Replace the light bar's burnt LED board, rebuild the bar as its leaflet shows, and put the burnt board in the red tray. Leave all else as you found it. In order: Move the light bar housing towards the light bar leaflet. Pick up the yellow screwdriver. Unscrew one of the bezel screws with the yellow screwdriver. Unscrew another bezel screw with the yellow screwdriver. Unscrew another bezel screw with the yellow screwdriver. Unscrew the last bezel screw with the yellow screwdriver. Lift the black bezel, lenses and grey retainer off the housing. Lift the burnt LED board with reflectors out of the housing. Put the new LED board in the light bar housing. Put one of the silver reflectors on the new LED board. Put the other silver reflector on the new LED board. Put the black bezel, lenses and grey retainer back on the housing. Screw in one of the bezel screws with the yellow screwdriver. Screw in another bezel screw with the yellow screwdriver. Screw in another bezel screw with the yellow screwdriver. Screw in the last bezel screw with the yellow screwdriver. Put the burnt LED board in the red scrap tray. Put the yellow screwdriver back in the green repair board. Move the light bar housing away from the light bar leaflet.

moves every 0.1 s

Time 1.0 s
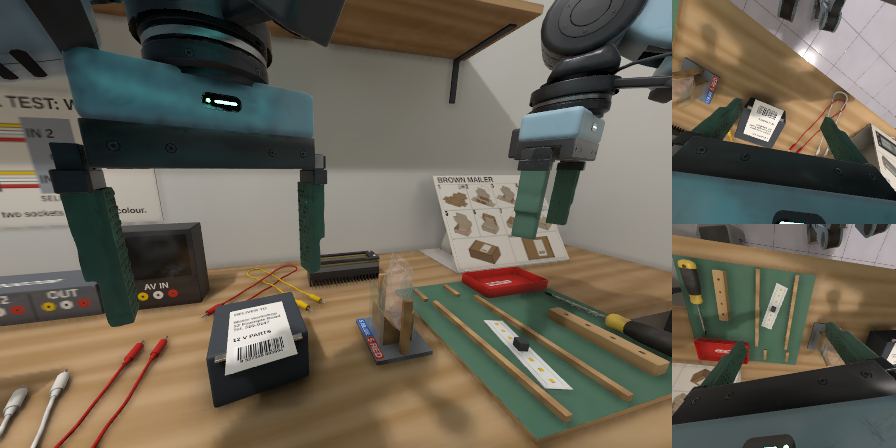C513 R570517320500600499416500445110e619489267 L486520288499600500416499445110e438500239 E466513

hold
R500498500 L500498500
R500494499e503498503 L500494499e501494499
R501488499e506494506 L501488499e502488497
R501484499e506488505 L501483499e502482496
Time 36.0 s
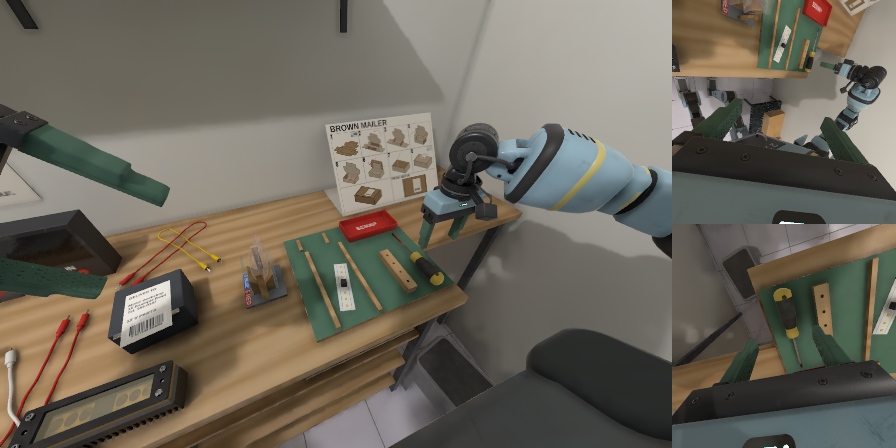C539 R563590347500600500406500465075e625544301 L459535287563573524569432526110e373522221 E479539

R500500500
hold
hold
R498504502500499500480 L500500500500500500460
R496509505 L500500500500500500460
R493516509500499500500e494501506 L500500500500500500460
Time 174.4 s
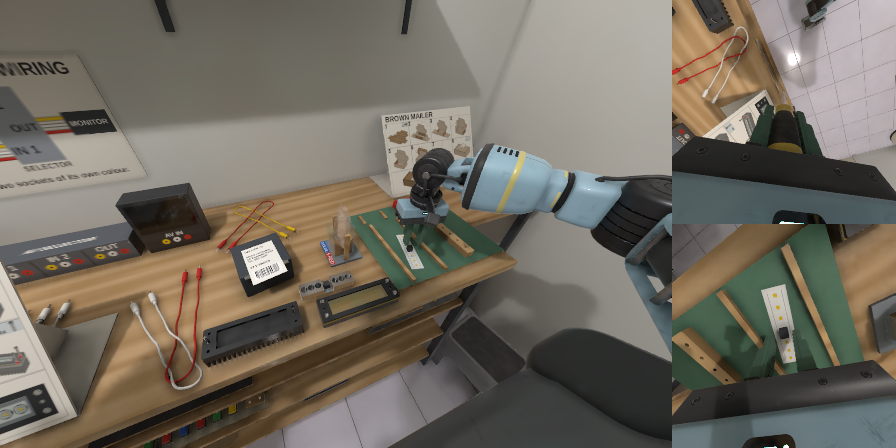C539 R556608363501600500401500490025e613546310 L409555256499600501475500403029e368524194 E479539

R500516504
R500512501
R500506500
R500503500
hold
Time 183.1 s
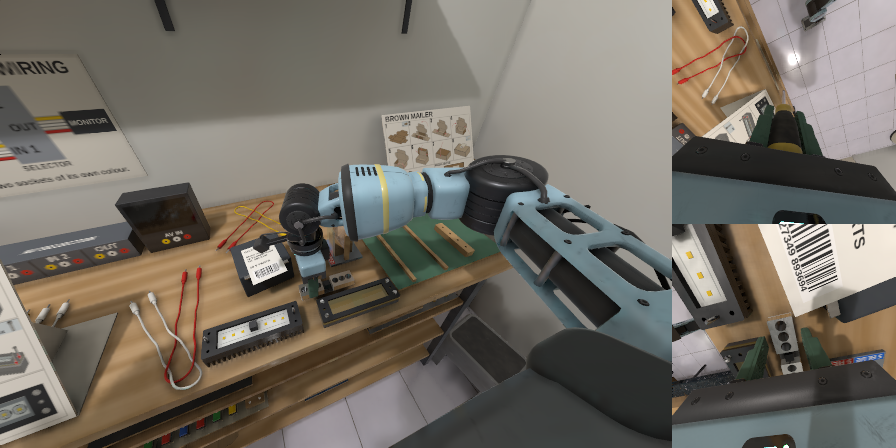C539 R488612331500600500465500594047e565545324 L409555256499600501475500403029e368524194 E479539

R500509500
R500504499
hold
hold
hold
R500500500500500500460
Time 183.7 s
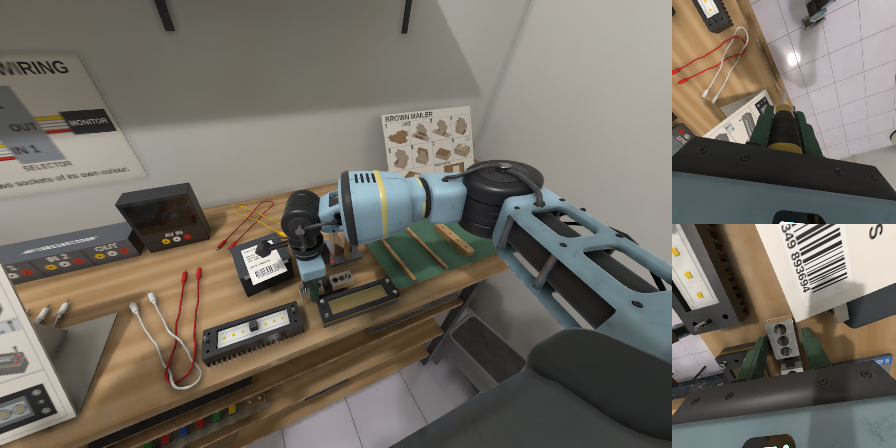C539 R489615331500600500466500594047e565546324 L409555256499600501475500403029e368524194 E479539

R500500500500500500460
R500500500500500500460
hold
R500498500
R500495500
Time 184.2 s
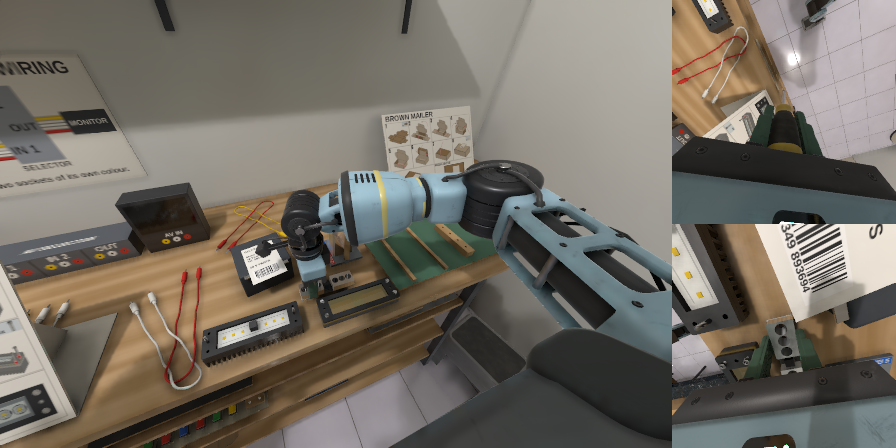C539 R489614331500600500466500594033e565546324 L409555256500600501475500403029e368524194 E479539

R500488500
R500478500
R499469500
R498462498e498479499
R491464492e493478498
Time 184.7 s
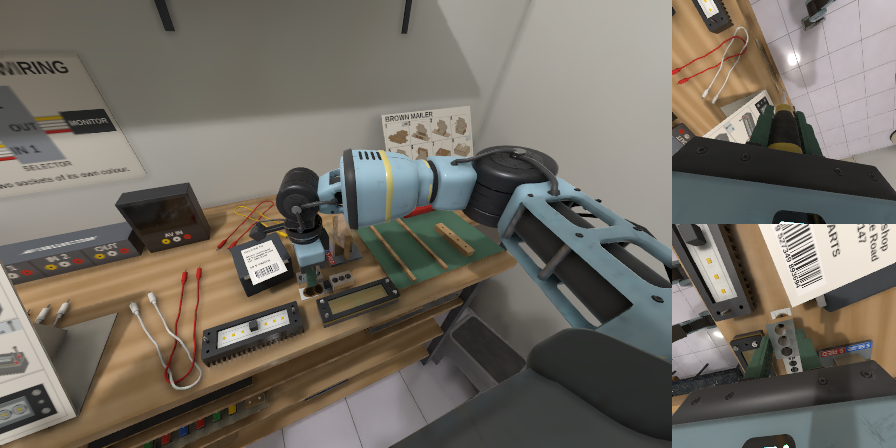C539 R488604331500600500466500594033e565539324 L409555256500600501475500403029e368524194 E479539

R481472483
R470484474
R461493466500499500500
R457501463
R457505464
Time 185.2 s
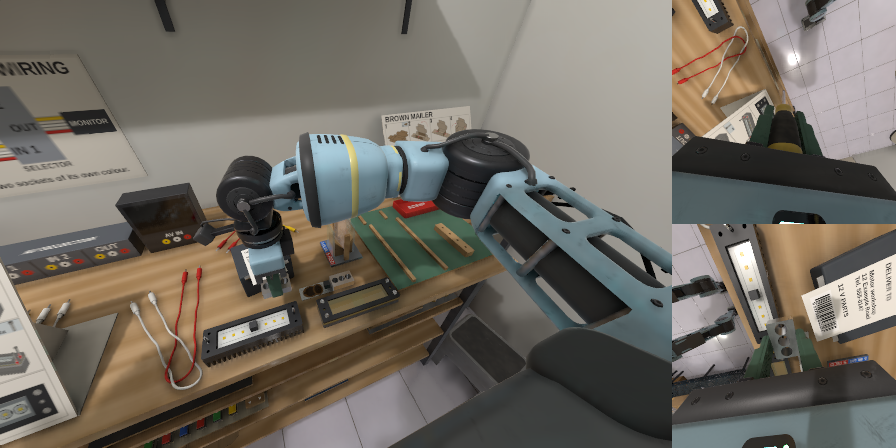C539 R471594316500600500465500594033e549535321 L409555256499600500475500403029e368524194 E479539

R461510467
R465516470
R473520476
R483520485
R492516493500499500500
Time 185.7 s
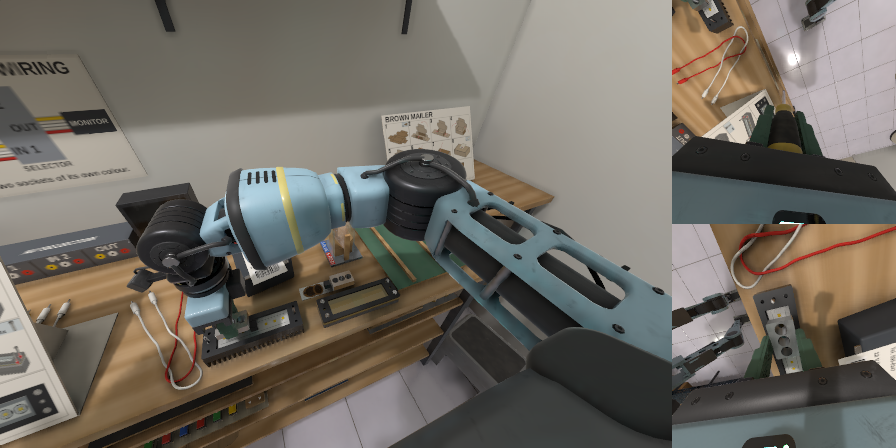C539 R455602302500600500465500594033e531540316 L409555256499600501475500403029e368524194 E479539

R498511498
R500506500
hold
R500500500
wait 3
R500500500
R500501500
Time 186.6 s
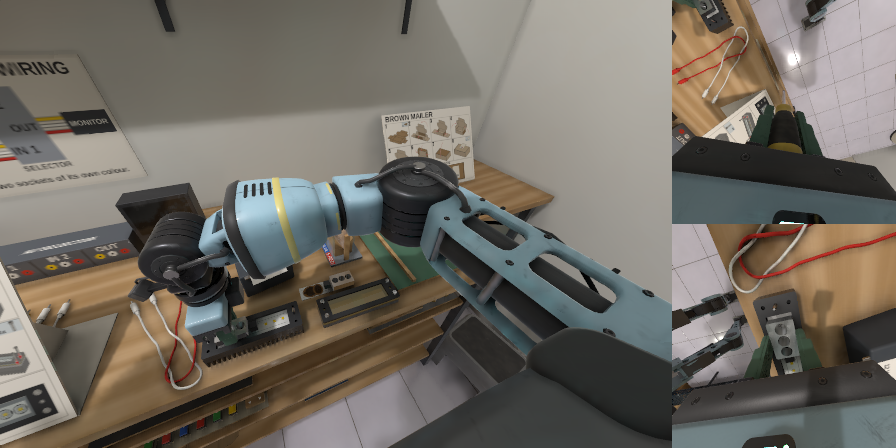C539 R454605301500600500464500593033e530541315 L409555256500600501475500403029e368524194 E479539

R500504500
R500506499
R500506499
R500506500
hold
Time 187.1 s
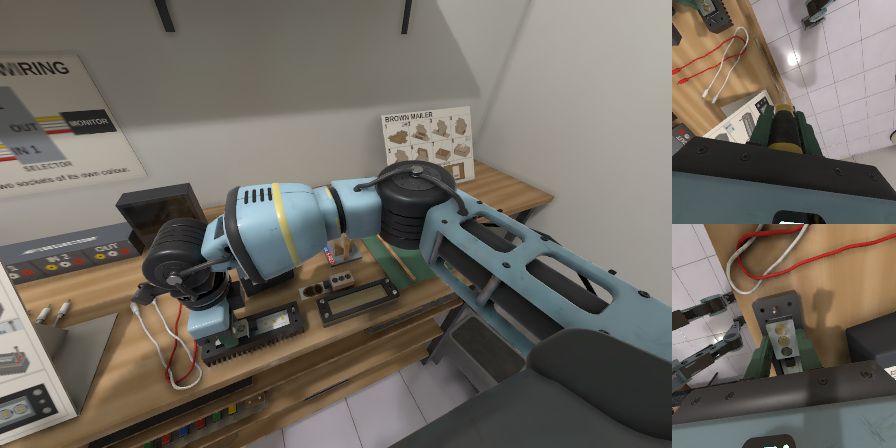C539 R454608301500600500464500593033e530543315 L409555256499600501475500403029e368524194 E479539

hold
hold
R500503500500500500514
hold
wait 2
R501499500
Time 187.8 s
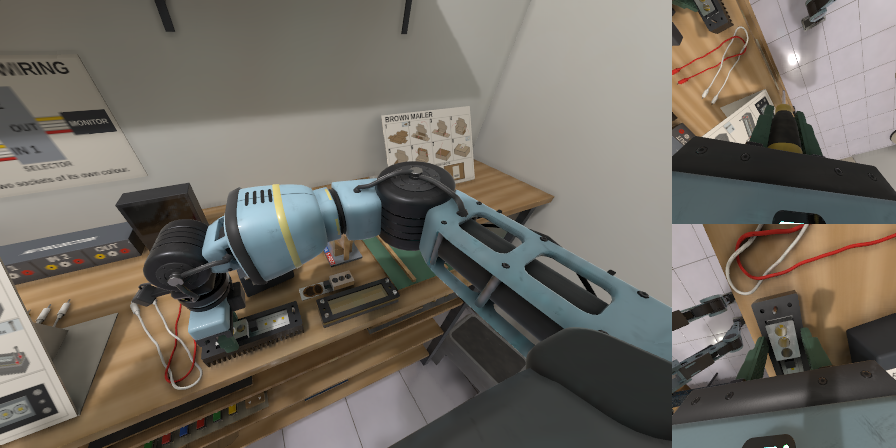C539 R454608301500600500464500593047e530543315 L409555256500600501475500403029e368524194 E479539

R501496500
R501488501
R502479502e501484500
R507473505e509483503
R516471511e519484507
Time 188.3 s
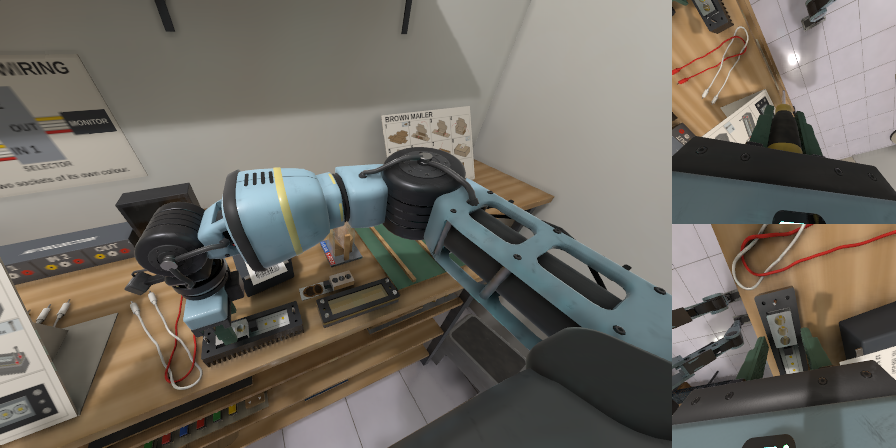C539 R455600302500600500464500593047e532538316 L409555256500600501475500403029e368524194 E479539

R528477520e530488511
R537487527e539492513
R543495530
R545499531
R545499532
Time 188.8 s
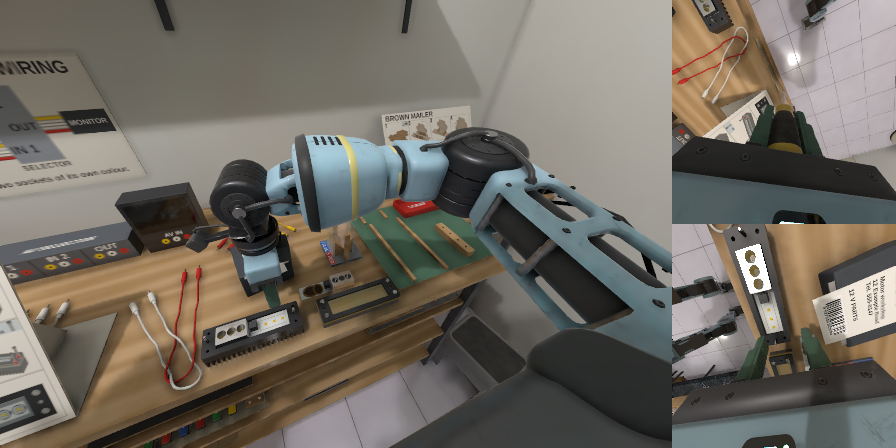C539 R475593316499600500464500593047e553534322 L409555256500600501475501403029e368524194 E479539

R545501532
R545503531500501500500
R543507530
R539513527e535503498
R532519523e526507498
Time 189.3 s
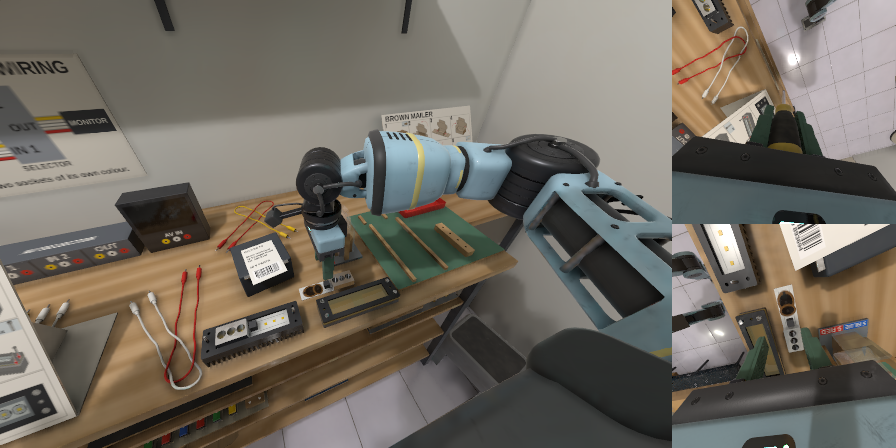C539 R497595331499600500465500594047e576536323 L409555256500600501475501403029e368524194 E479539

R523517517500500499505e519507498
R514514509e510507499
R506506504
R502504501
hold
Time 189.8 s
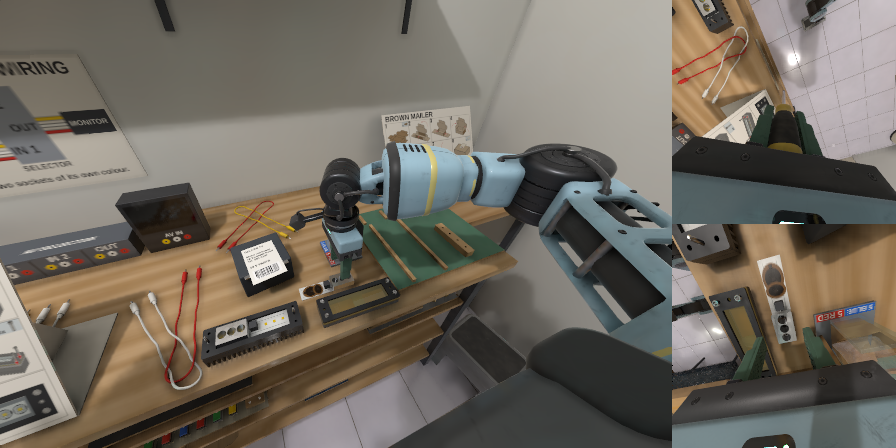C539 R506602337500600500465500594052e582539323 L409555256500600501475500403029e368524194 E479539

hold
hold
hold
R500505500500500500495
R501511501
R503519501500501500500
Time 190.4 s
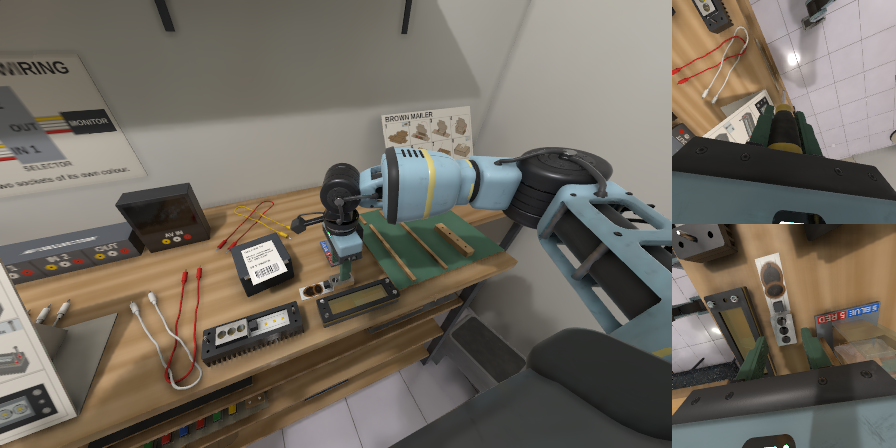C539 R506606338500600500465500594047e582541323 L409555256500600501475500403029e368524194 E479539

R503524502
R502523501
R501517500
R500510500
R500504500
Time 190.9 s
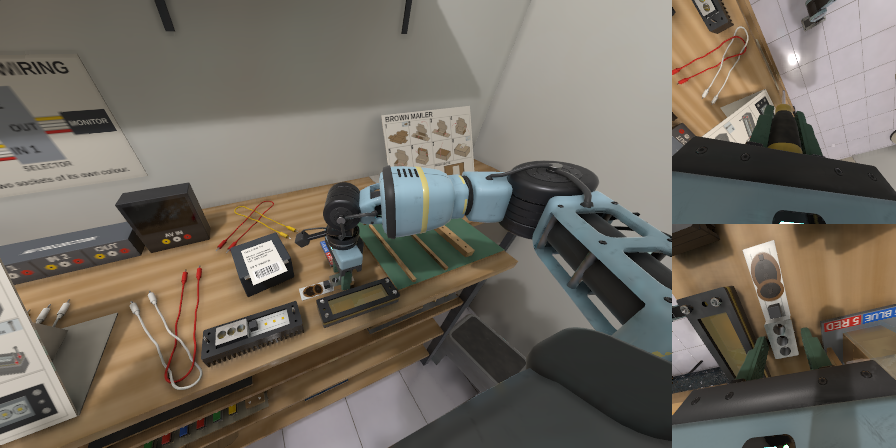C539 R507615338500600500466500594047e582546323 L409555256500600501475500403029e368524194 E479539

R500501500
hold
hold
R500500500500500500460
R500500500500500500460
R500500500500500500460
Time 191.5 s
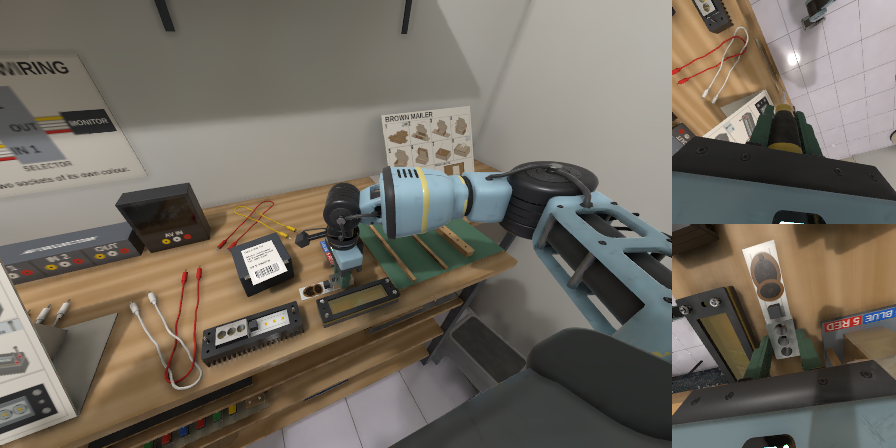C539 R507615338500600500466500594033e582546323 L409555256500600501475500403029e368524194 E479539

R500500500500500500467
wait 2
R500498500
R500496500
R500489500
R500479500
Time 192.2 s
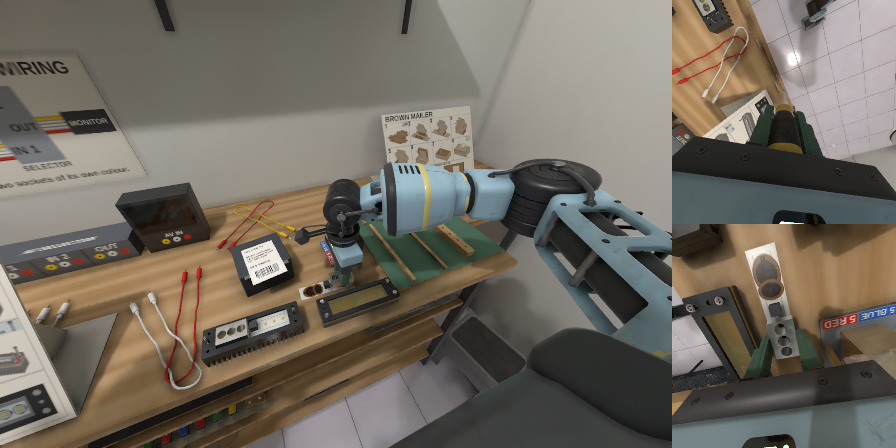C539 R507612338500600500466500594033e582545323 L409555256500600501475500403029e368524194 E479539

R498471498
R495469495
R487474489
R476483480e480488502
R466491471e469492503
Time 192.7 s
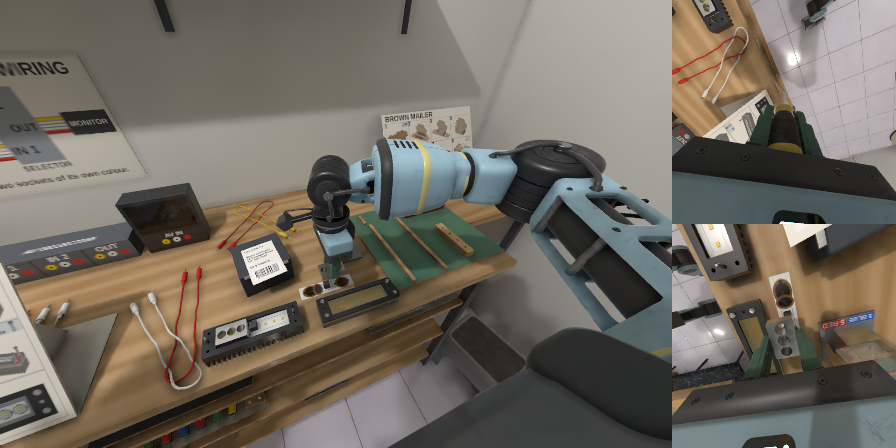C539 R501599333500600500466500594033e578538323 L409555256499600501475500403029e368524194 E479539

R460496466500499500500e464494502
R458500463
R458500463
R461504466
R467507472
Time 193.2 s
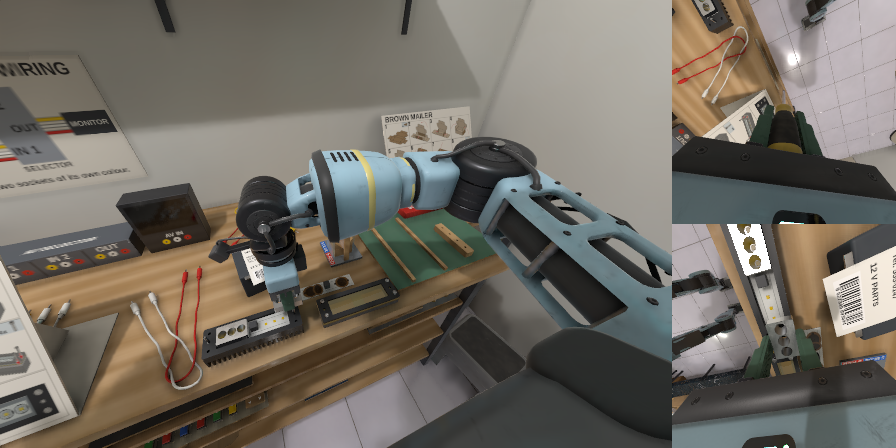C539 R477600313500600500465500594033e556537323 L409555256499600500475500403029e368524194 E479539

R476511480
R487514489
R495513496
R499509499
hold
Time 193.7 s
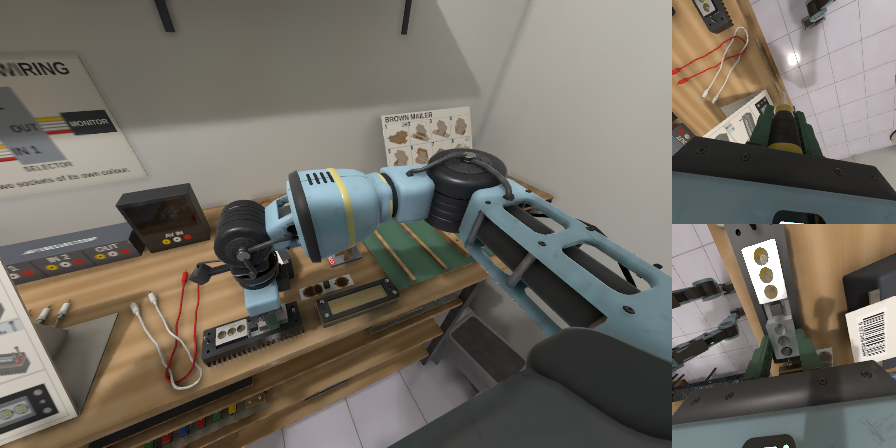C539 R472605308500600500465500594033e548541322 L409555256499600501475500403029e368524194 E479539

R500501500
hold
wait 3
R500496500
R499492500
R495488498
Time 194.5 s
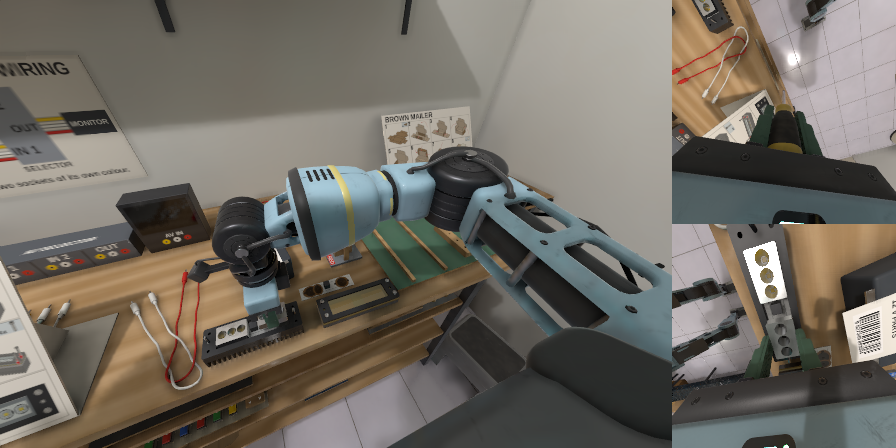C539 R472603308500600500465500594033e548540322 L409555256499600501475500403029e368524194 E479539

R489487495
R483490493500499500500
R479494492
R482496493
R488498495
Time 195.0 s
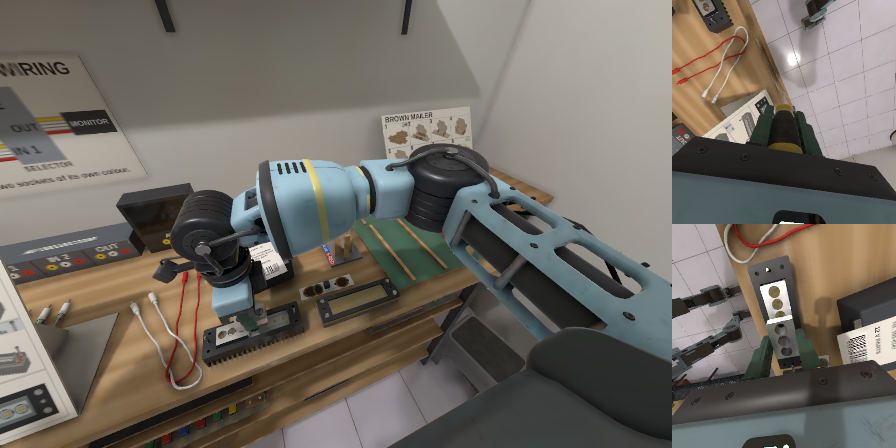C539 R463599305500600500464500593033e540538319 L409555256500600501475500403029e368524194 E479539

R495499498
hold
hold
R500500500
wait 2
R504501501
R508501503
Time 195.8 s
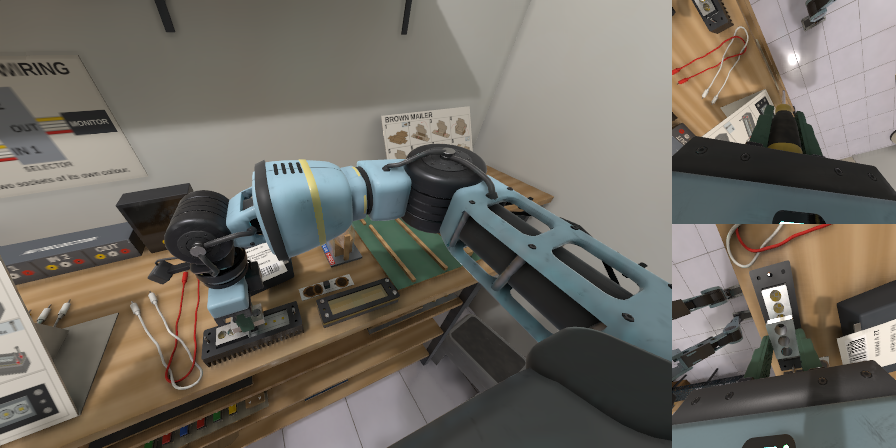C539 R463599305500600500464500593033e539538319 L409555256500600501475500403029e368524194 E479539

R513502505
R517503507
R519505507e517498505
R517508506
R510511504
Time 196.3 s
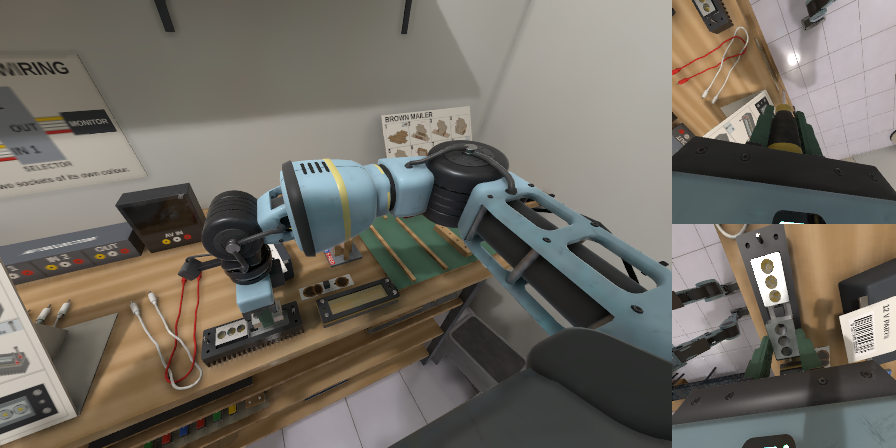C539 R471601308500600500464500593033e547538322 L409555256500600501475500403029e368524194 E479539

R504512502
R501510501
R501506500
R501503500
hold
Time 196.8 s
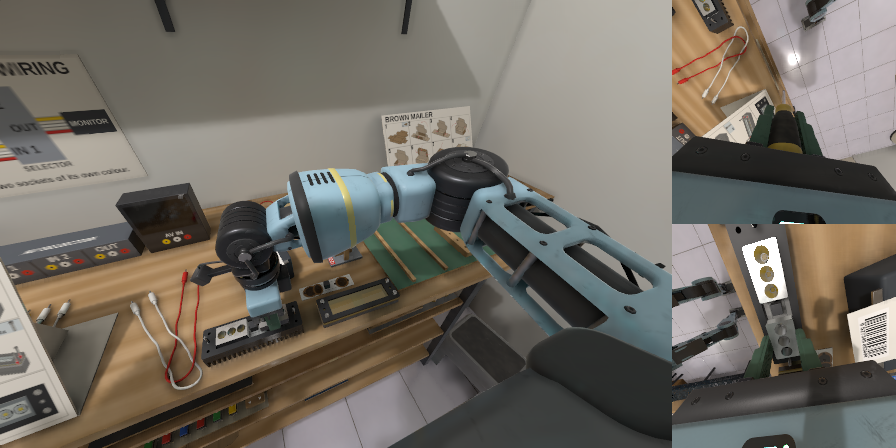C539 R472606308500600500464500593033e548541322 L409555256500600501475500403029e368524194 E479539

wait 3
R500500500
R500501500
R500504500500501500500
R500506500
R500506500
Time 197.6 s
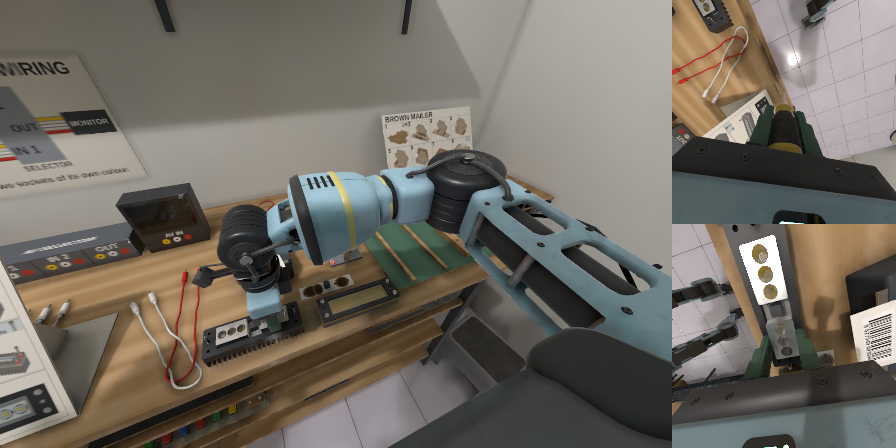C539 R472607308500600500465500594033e548541322 L409555256500600501475500403029e368524194 E479539

R500506500
hold
hold
hold
R500504500500500500514
hold
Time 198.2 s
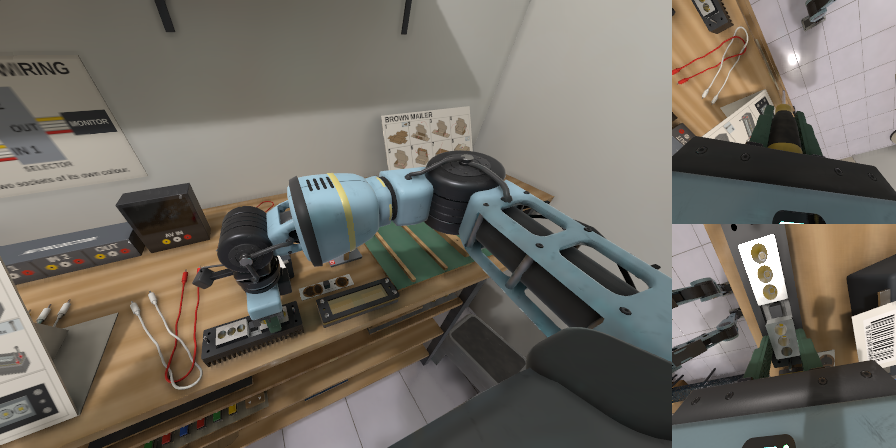C539 R472608308500600500465500594041e548542322 L409555256499600501475500403029e368524194 E479539

hold
hold
R500500500
R500498500
R499492500
R497486499
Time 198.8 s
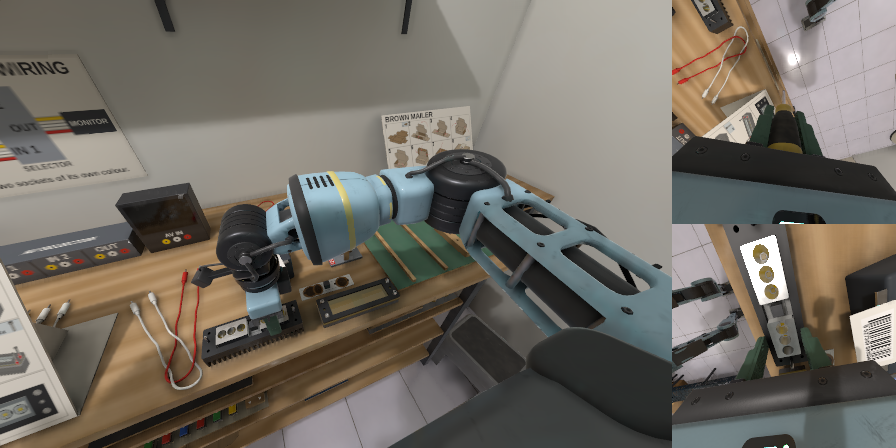C539 R472606308500600500465500594047e548541322 L409555256500600501475500403029e368524194 E479539

R492482497500500500528
R486481494
R479481492
R475483491
R478488492
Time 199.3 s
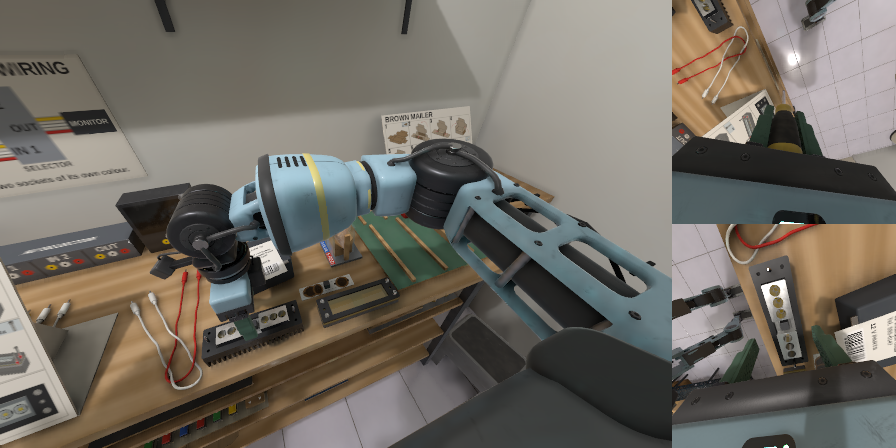C539 R462597304500600500465500594075e540537319 L409555256499600501475500403029e368524194 E479539

R485492495
R493496497
hold
hold
hold
R507500503
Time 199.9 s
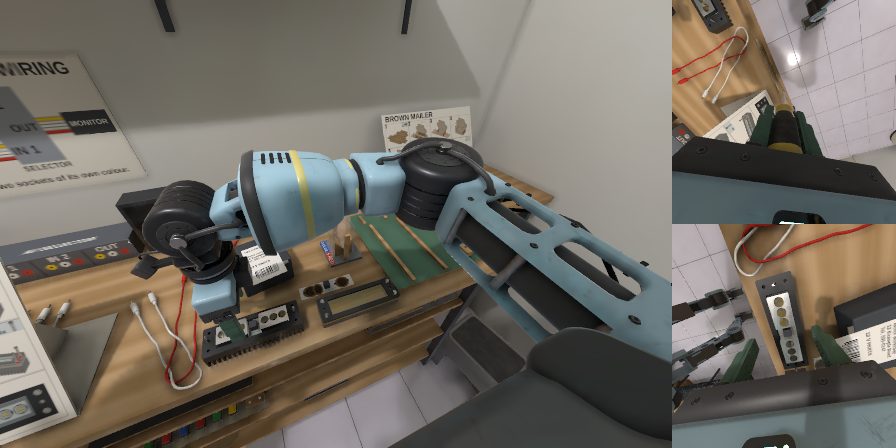C539 R459595303500600500465500594075e536536318 L409555256499600501475500403029e368524194 E479539

R516501506
R530501511
R542501514
R549501516e549498511
R551502517e552498508
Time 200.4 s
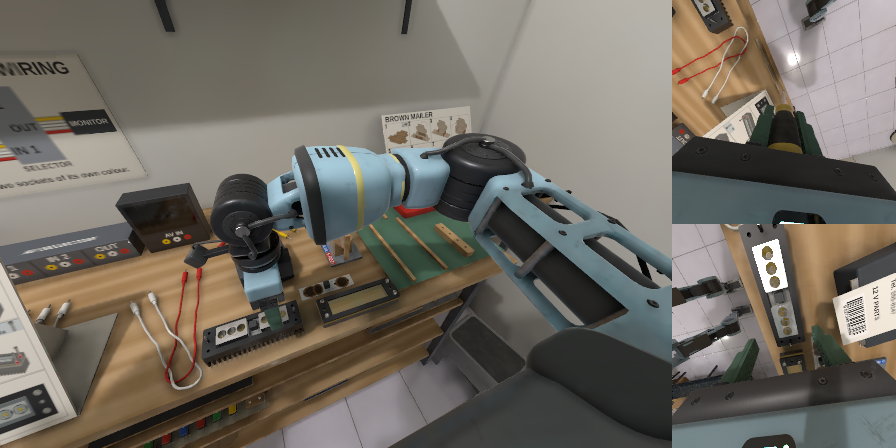C539 R477595309500600500465500594075e554535322 L409555256500600501475500403029e368524194 E479539

R551502517e551498504
R550501517
R549501517
R547503515
R533501511
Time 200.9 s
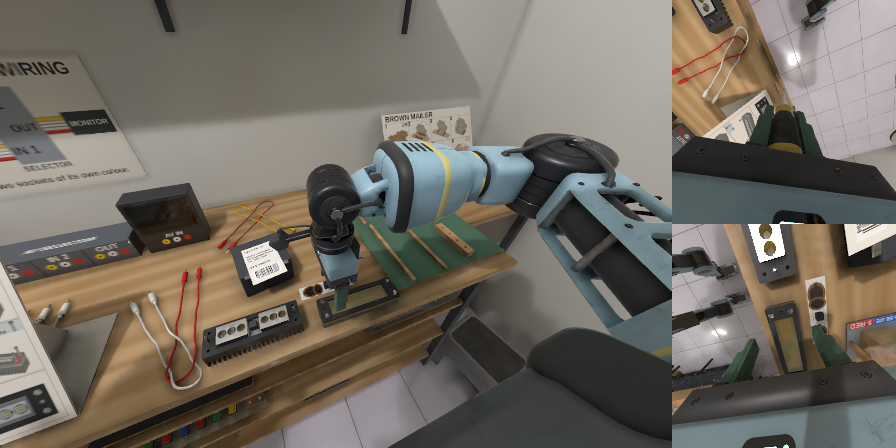C539 R504596318500600500465500594075e582536322 L409555256500600501475500403029e368524194 E479539

R519501506
R508500503
hold
hold
hold
hold
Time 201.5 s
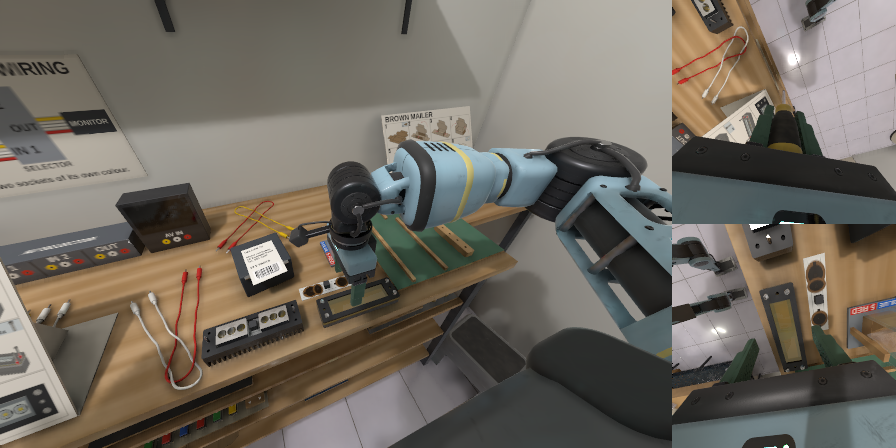C539 R509596320500600500465500594075e587537321 L409555256500600501475500403029e368524194 E479539

R502504501
R505509502
R510516504
R514522506
R514525506
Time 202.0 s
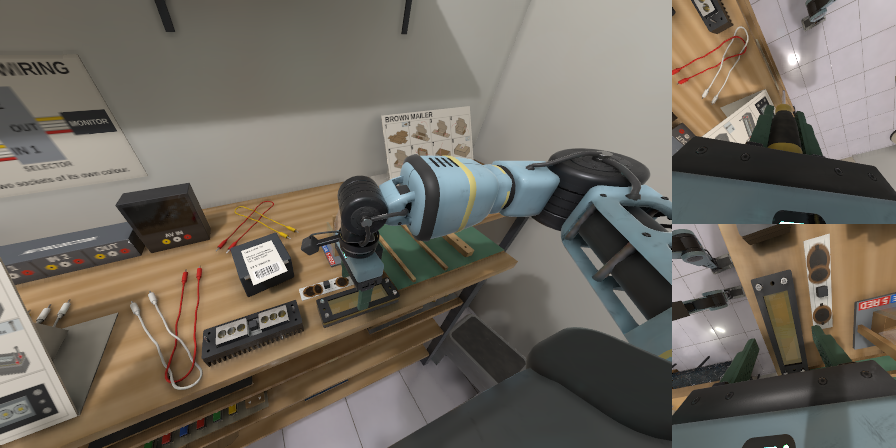C539 R513603322500600500465500594075e590540321 L409555256500600501475500403029e368524194 E479539

R511524505e508509498
R506522503e504507499
R502520501
R500516501
R501512500
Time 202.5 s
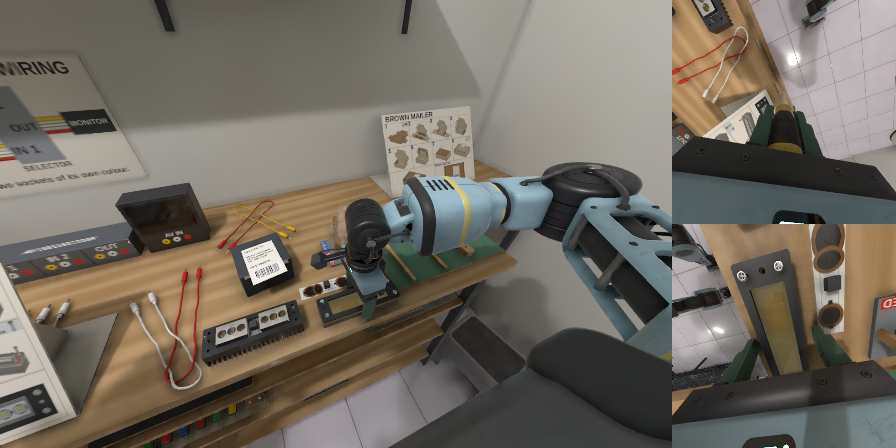C539 R516614323500600499465501594075e592545320 L409555256500600501475500403029e368524194 E479539

R500506500
hold
R500501500
hold
R500500500
hold
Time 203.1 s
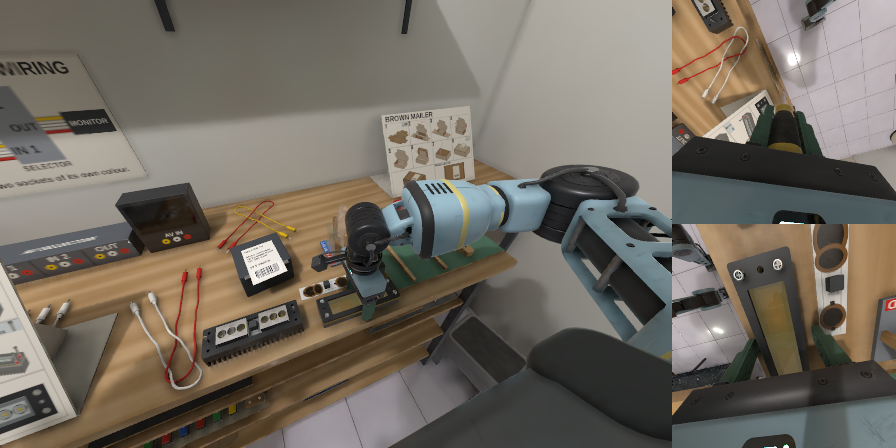C539 R516616323500600500465500594075e592546320 L409555256499600501475500403029e368524194 E479539

R500500500500501500460
R500500500500501500460
R500500500500500500460
R500500500500500500460
R500499500500500500490
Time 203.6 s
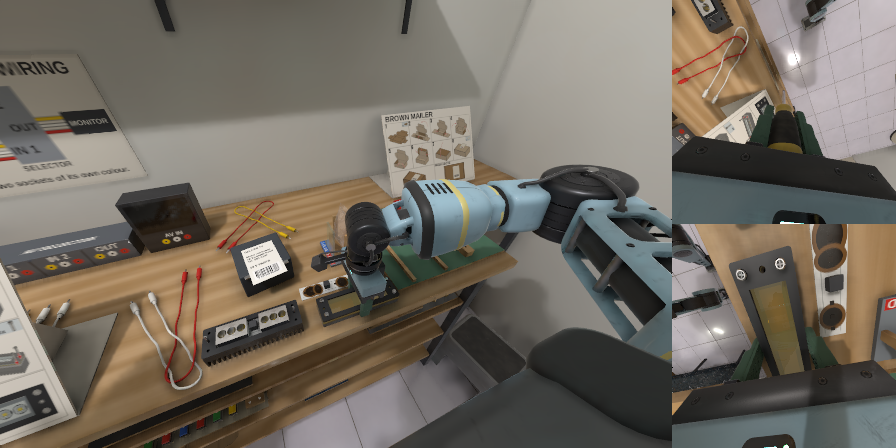C539 R516616323500600500466500594056e592546320 L409555256500600501475500403029e368524194 E479539

R500497500500500500490
R500492500500500500490
R500481499
R499472499
R495467499
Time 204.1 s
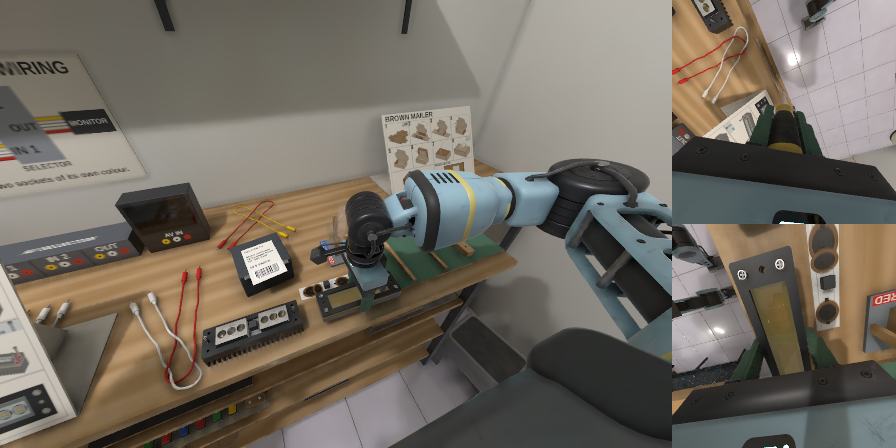C539 R516609323500600500466500594056e593543320 L409555256500600501475500403029e368524194 E479539

R490469497500499500500
R480478493e480488505
R471490490e471492507
R464497488e464495507
R461499487
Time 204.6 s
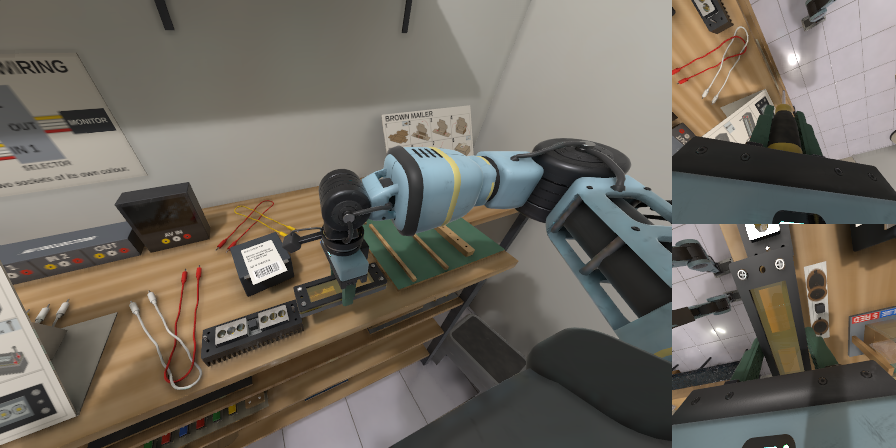C539 R506599320500600500465500594056e581537322 L409554256499600501475500403029e368523194 E479539

R461501486
R462501486
R461500487500499501500
R461500487
R461500487
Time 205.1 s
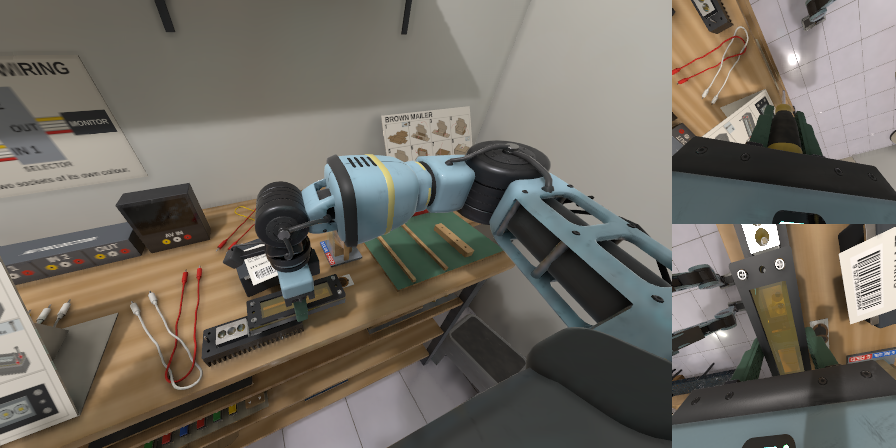C539 R483600312500600500464500593056e559539324 L409555256499600501475500403029e368524194 E479539

R461500486
R463500487e462498492
R467500489500499500500
R475499492
R484499494
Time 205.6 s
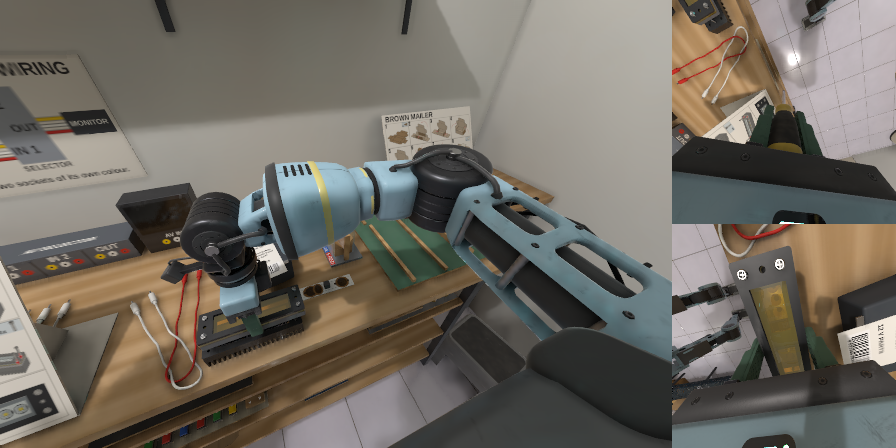C539 R464601306500600500463500593056e540539320 L409555256499600501475500403029e368524194 E479539

R493500497
R498500499
hold
hold
hold
R501498496
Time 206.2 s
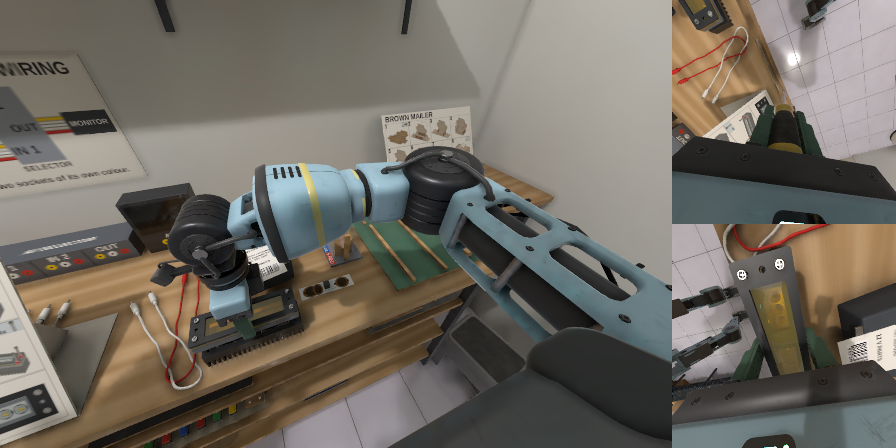C539 R462601305500600500463500593056e538539319 L409555256500600501475500403029e368524194 E479539

R501497491
R500495483
R500494477
R500494473
R501494472
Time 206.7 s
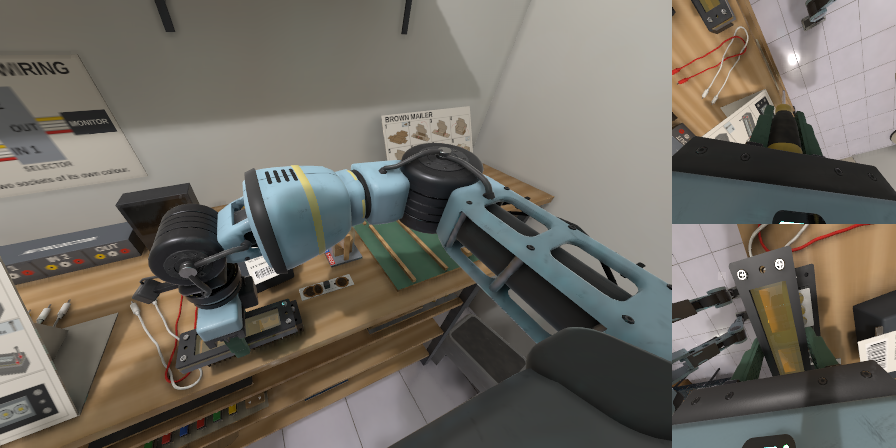C539 R462599295500600500464500593056e537538318 L409555256500600501475500403029e368524194 E479539

R501494476
R501495482
R500497489
R500499495
R500499499
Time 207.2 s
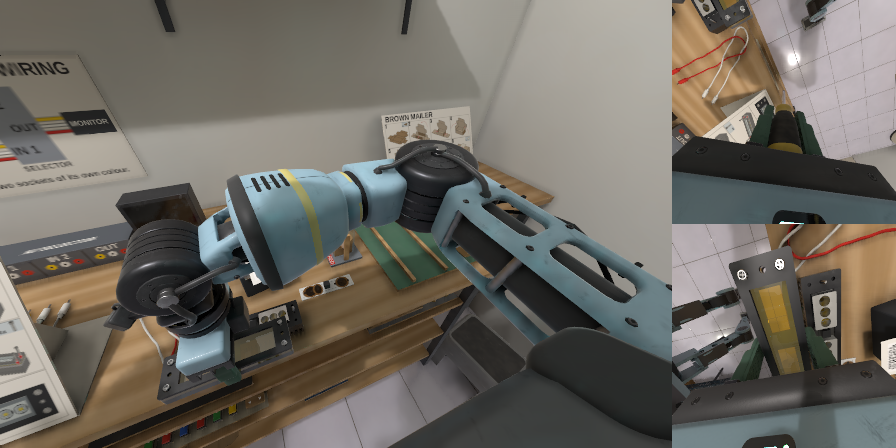C539 R463597287500600500464500593056e534536317 L409555256500600501475500403029e368524194 E479539

hold
hold
hold
R500500503
R500500508
R501501516
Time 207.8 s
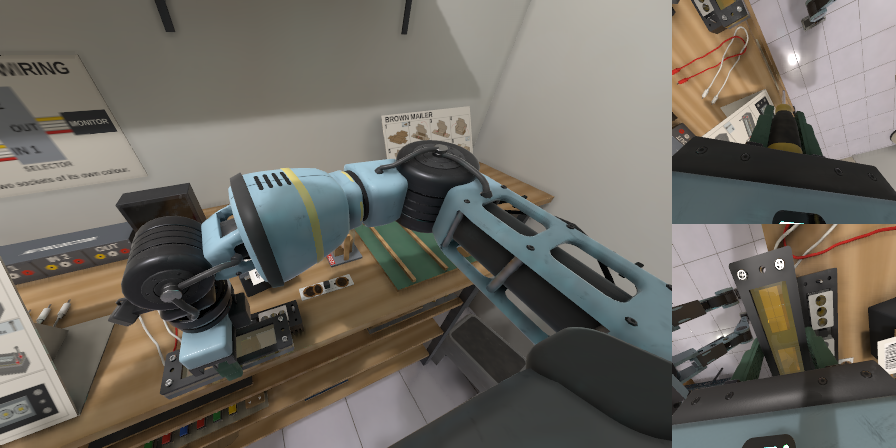C539 R463597289500600500464500593056e535537317 L409555256500600501475500403029e368524194 E479539

R501501522
R501502525
R501502526
R500503524
R500504520
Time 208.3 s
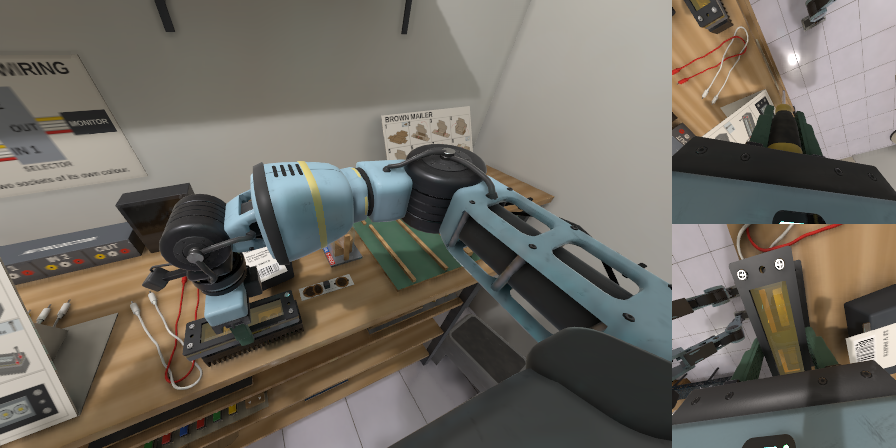C539 R463599302500600499463500593056e538538319 L409555256499600501475500403029e368524194 E479539

R501504513
R500504507
hold
R500501500
hold
hold
